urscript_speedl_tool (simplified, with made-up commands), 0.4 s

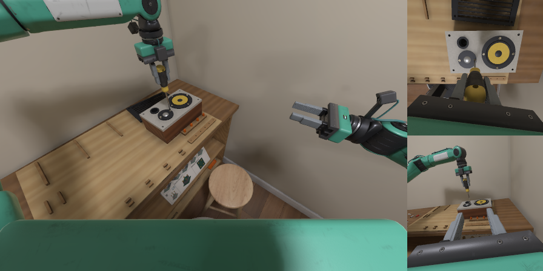R 281 271 318, -87 0 50, 50 0 87, 48. L -156 261 494, 0 100 0, 75 0 66, 32. Base. Head 0 50. Camera 539, 0 77 63, 100 0 0

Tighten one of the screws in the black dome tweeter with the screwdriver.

right: speedl(in_tool([0.000, 0.000, 0.000, 0.00, 0.00, 0.00]), a=5)
right: rq_move(143)
left: speedl(in_tool([0.001, 0.001, 0.006, 0.00, 0.01, -1.03]), a=5)
left: rq_move(255)
set_base([0.000, 0.000, 0.000])
set_head([0.00, 0.00])
